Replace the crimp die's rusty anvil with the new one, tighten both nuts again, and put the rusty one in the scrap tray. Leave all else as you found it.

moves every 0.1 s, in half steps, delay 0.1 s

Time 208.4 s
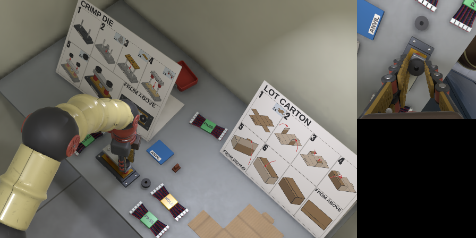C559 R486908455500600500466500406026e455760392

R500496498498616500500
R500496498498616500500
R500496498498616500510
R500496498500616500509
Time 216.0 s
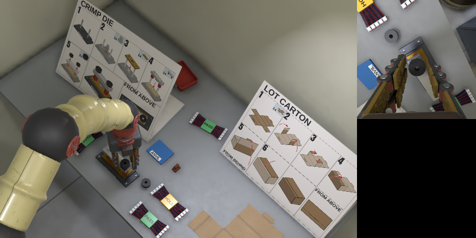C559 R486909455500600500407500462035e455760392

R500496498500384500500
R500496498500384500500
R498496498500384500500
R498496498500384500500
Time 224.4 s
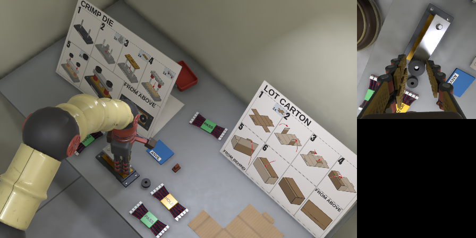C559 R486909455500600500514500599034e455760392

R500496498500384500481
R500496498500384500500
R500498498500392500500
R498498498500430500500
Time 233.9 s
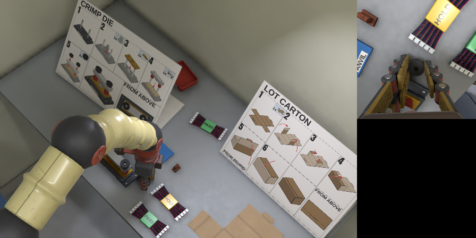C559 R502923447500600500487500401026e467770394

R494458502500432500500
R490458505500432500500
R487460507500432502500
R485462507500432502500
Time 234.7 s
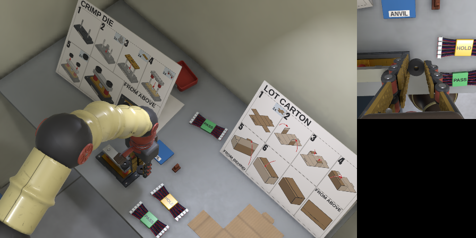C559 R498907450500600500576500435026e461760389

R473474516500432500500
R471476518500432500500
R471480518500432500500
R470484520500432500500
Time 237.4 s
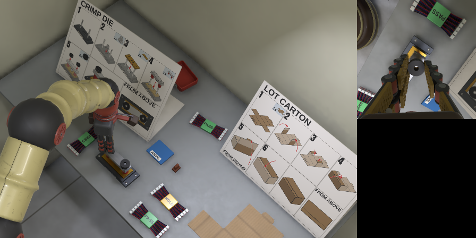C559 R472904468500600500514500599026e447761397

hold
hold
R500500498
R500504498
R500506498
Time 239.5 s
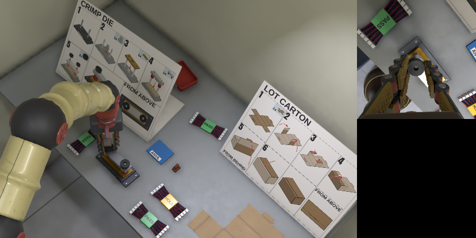C559 R473908468500600500600500506026e448763399

R500498498500608500500
R500498498500608500500
R500498498500608500500
R500498498500608500500
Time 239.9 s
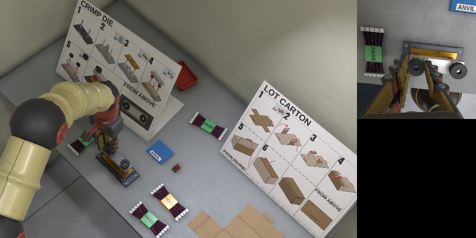C559 R472908468500600500575500434026e448763399

R500498498500610500500
R500498498500610500500
R500498498500608500500
R500498498500608500500
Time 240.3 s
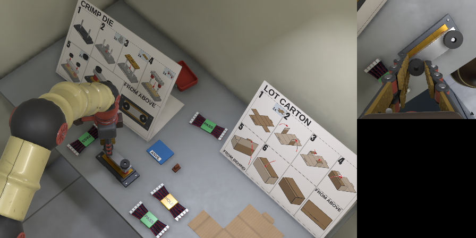C559 R472908468500600500506500400026e448763399

R500498498500608500500
R500500498500608500500
R500500498500608500500
R500498498500610500500
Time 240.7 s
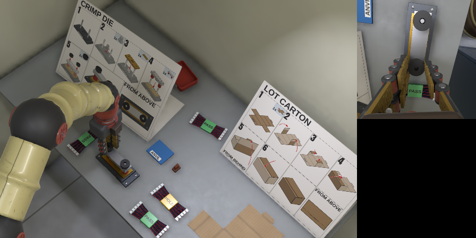C559 R472908468500600500435500424026e448763399

R500498498500610500510
R500500498500608500509
R502500498500600500500
R502498498500566500500
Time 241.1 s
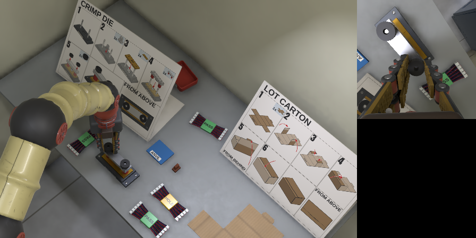C559 R472908468500600500400500492027e448763399

R500498498500518500500
R500494498500458500500
R500496498500412500500
R500494498500388502500
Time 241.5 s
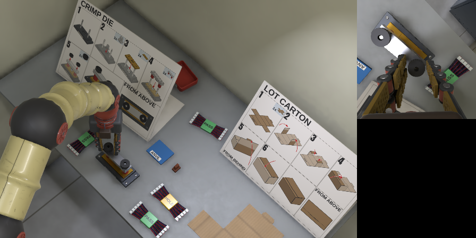C559 R472908468500600500400500491035e448763399

R500496498500384502500
R502496498502384500500
R502496498502384500500
R500494498500384500500
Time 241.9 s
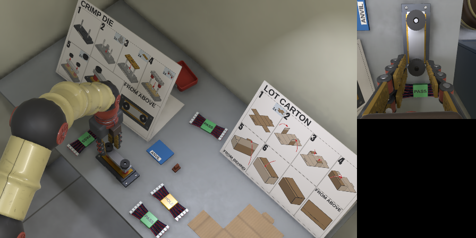C559 R472908468500600500440500420035e448763399

R500494498500384500500
R500496498500384500500
R500498496500384500500
R500498498500384500500
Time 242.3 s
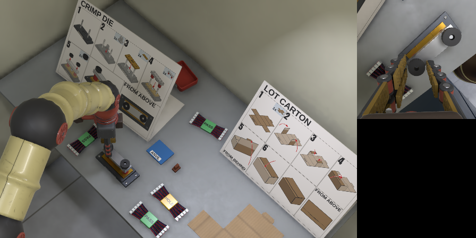C559 R472908468500600500519500402035e448763399

R500498498500384500500
R500496498500384500500
R500496498500384500500
R500496498500384502500
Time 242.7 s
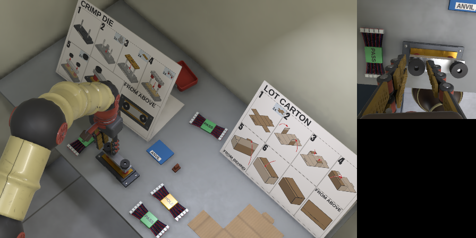C559 R472908468500600500586500448035e448763399

R500496498500384502500
R502498498500384500500
R502498498502384500500
R500496498502384500500
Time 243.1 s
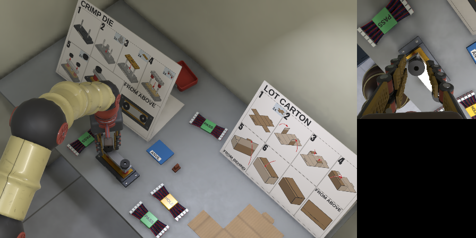C559 R472908468500600500596500529035e448763399

R500496498500384500500
R500496498500384500500
R500498498500384500500
R500496498502384500500
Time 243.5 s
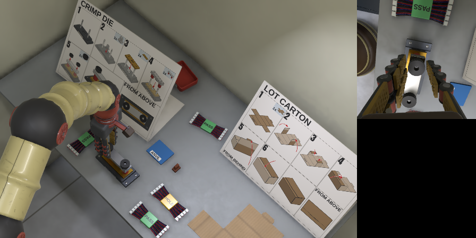C559 R472908468500600500543500590035e448763399

R500496496502384500500
R500496498500384500500
R500498498500384500481
R500498498500384500500
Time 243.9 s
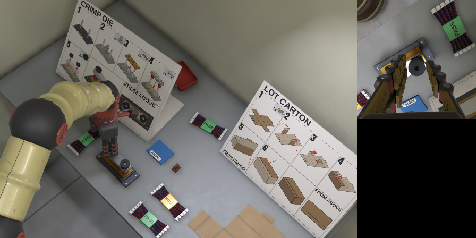C559 R472908468500600500461500592035e448763399

R500496498500392500500
R500496498500430500500
hold
hold
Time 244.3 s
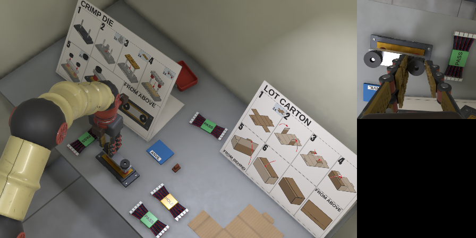C559 R472908468500600500415500552028e448763399

hold
hold
hold
R502496496500546500500
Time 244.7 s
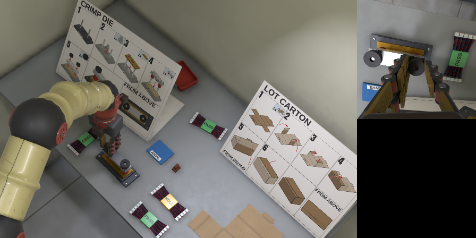C559 R472908468500600500415500552026e448763399

R502498496500592500500
R500498496500614500500
R500498496500616500500
R500496496500616500500
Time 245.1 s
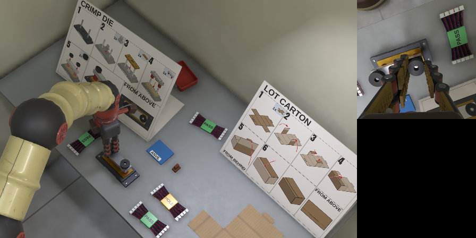C559 R472908468500600500462500592026e448763399

R500496496500616500500
R500496496500616500500
R500496496500616500500
R500496496500616500500
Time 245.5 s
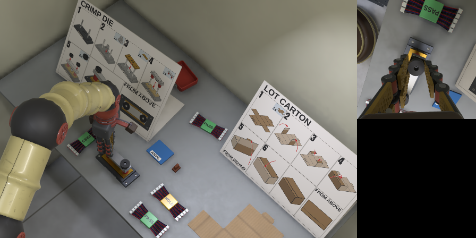C559 R472908468500600500543500590026e448763399

R500496496500616500500
R500496496498616500500
R500498498498616500500
R500498498500618500500
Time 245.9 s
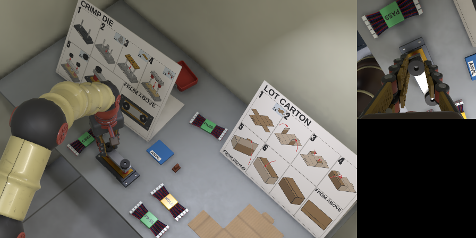C559 R472908468500600500596500529026e448763399

R500498498500618500500
R500498498500616500500
R500498498500616500500
R500496498500616500500
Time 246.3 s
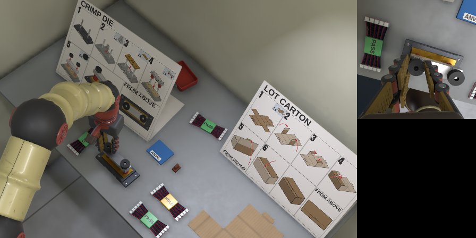C559 R472908468500600500585500448026e448763399

R500496498500616500500
R500496498500616500500
R500496498500616500500
R500496498500616500500
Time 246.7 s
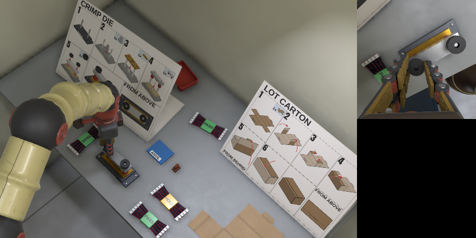C559 R472908468500600500518500402026e448763399

R500496498500616500500
R500496498500616500500
R500498498500616500500
R502498498500616502500
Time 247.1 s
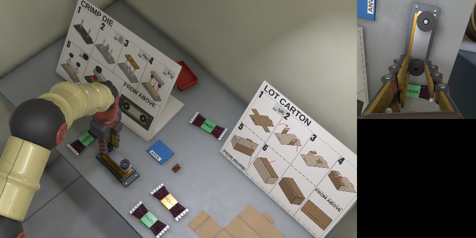C559 R472908468500600500440501420026e448763399

R502498498500616502510
R502498498500616500509
R502498498500608500500
R502496498500570502500
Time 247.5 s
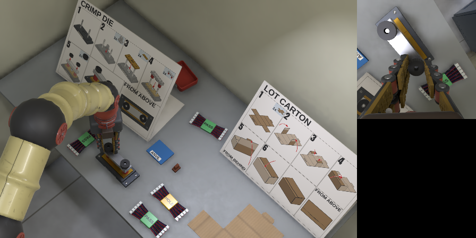C559 R472908468500600500400501491026e448763399

R502496498500520502500
R500496496500458500500
R498498496500412500500
R498496498500388500500
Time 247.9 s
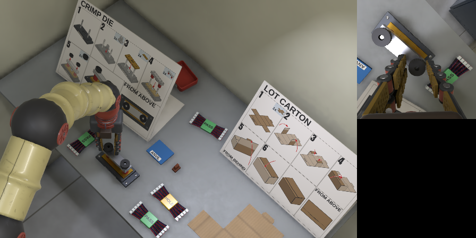C559 R473908468500600500400500491035e448763399

R500496498500384500500
R502498498500384500500
R500498498500384500500
R500496498502384500500
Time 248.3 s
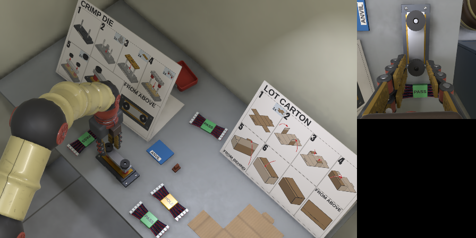C559 R472908468500600500440500420035e448763399

R500496498502384500500
R500496496500384500500
R500498498500384500500
R500496498500384502500
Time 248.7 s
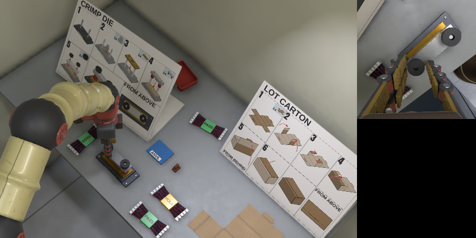C559 R472908468500600500519500402035e448763399

R502496498500384500500
R502496498500384500500
R500498498500384500500
R500498498500384500500
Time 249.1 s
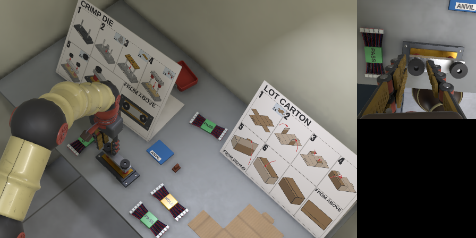C559 R472908468500600500586500448035e448763399

R500496498500384500500
R500496498500384500500
R500496498502384500500
R500498498502384500500
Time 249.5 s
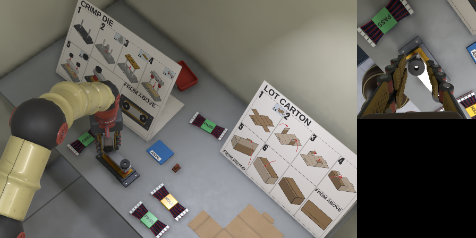C559 R472908468500600500596500529035e448763399

R500498498500384500500
R500496498500384500500
R500496498500384500500
R500496496500384500500
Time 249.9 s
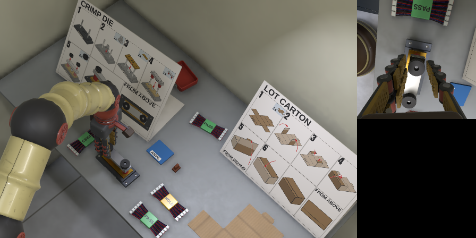C559 R472908468500600500543500591035e448763399

R500498498500384500500
R500496498500384500500
R500496498500384500481
R500496498502384502500
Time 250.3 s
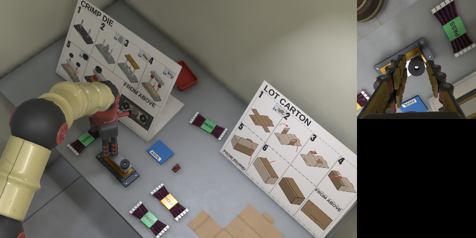C559 R472908468500600500461500592035e448763399

R500498498502392502500
R502498498500430500500
hold
R500496498500496500500
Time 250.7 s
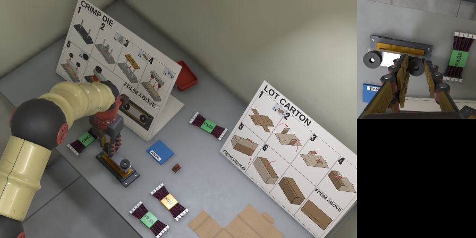C559 R472908468500600500415500552027e448763399

hold
hold
hold
R502496498500546500500
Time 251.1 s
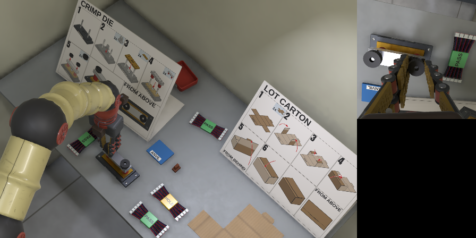C559 R472908468500600500415500552026e448763399

R502496498500594500500
R502496498500616500500
R500496498500616498500
R500496498500616498500
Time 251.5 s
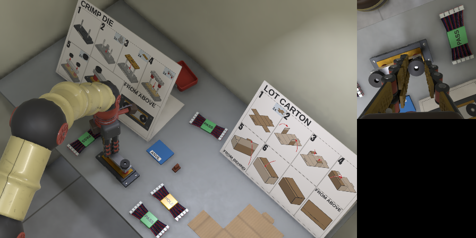C559 R472908468499600500462500593026e448763399

R500496498500616500500
R502496498500616500500
R500496496500616500500
R500496496500616500500
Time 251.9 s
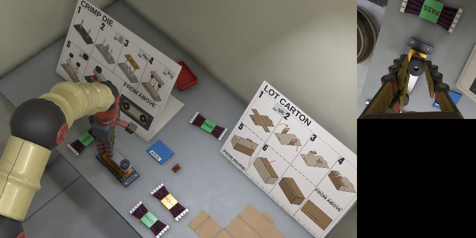C559 R472908468500600500543500590026e448763399

R500496496500616500500
R500496496500616500500
R500496496500616500500
R500496496500616500500
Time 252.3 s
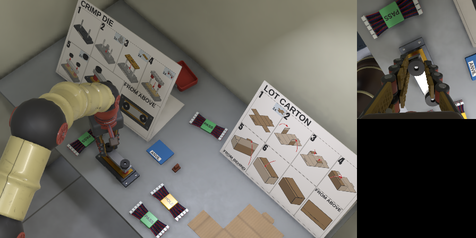C559 R472908468500600501596500528026e448763399

R500496498500616500500
R500496498500616500500
R500496498500616502500
R500496498500616502500
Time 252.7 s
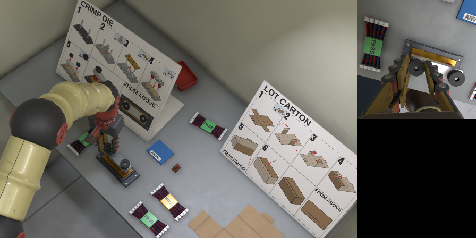C559 R472908468500600500585500448026e448763399

R500496498500616500500
R500496498500616500500
R500496498500616500500
R500496498500616500500
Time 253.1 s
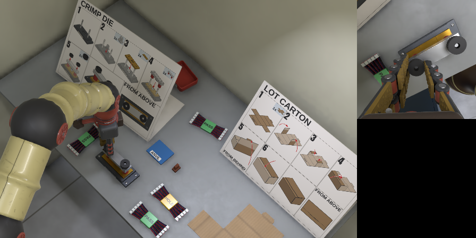C559 R472908468500600500519500402026e448763399

R500496498500616500500
R500496498500618500500
R500496498500618500500
R500496498500616500500
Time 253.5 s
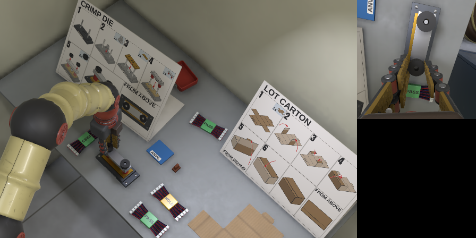C559 R472908468500600500439500421026e448763399

R500496498500616500510
R500496498500616500508
R500496498500608500500
R500496498500570500500
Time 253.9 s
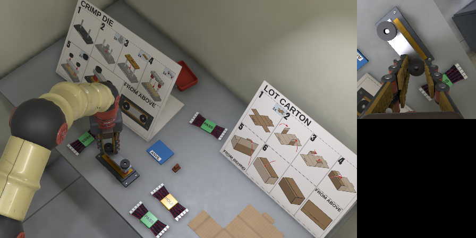C559 R472908468500600500400500491026e448763399

R502496498500520500500
R500496498500458500500
R500498498500410502500
R500498498500388502500
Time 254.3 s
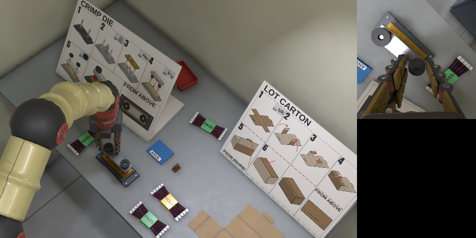C559 R472908468500600500400500491034e448763399

R500498496500384500500
R500496496502384500500
R500496496502384500500
R502496498500384500500
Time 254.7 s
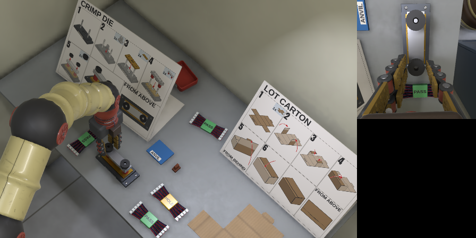C559 R472908468500600500440500420034e448763399

R500498498500384500500
R500498500500384500500
R500498498500384500500
R500496498500384500500
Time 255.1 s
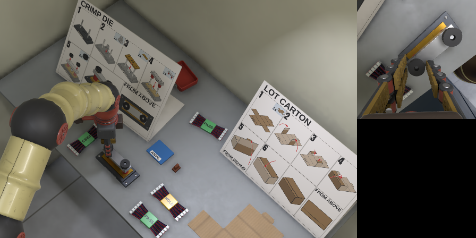C559 R472909468500600500519500402034e448763399

R500496496500384500500
R500496496500384500500
R500496498500384500500
R500496498500384500500
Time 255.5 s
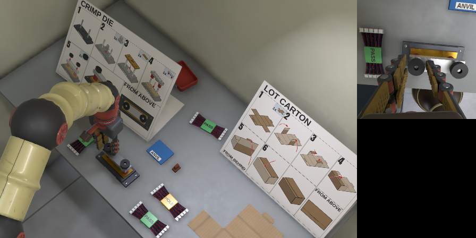C559 R472908468500600500586500448034e448763399

R500498498500384500500
R500498498500384502500
R502498498500384502500
R502496498502384500500
